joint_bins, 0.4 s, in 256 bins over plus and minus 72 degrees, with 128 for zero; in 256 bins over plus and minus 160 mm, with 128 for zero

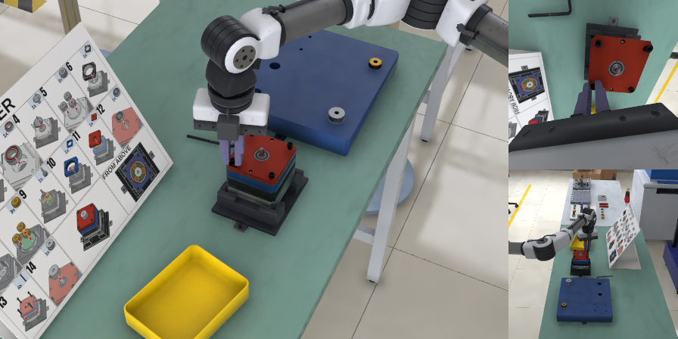R joints 12 98 -85 84 98 -95 -46, 737 289 116, -1 1 -100, -88 -48 0, 9. Torso joints 614. Camera 204 979 1024, 39 -55 -73, -81 -59 1

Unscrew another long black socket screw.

128 126 130 128 126 126 48 0 127
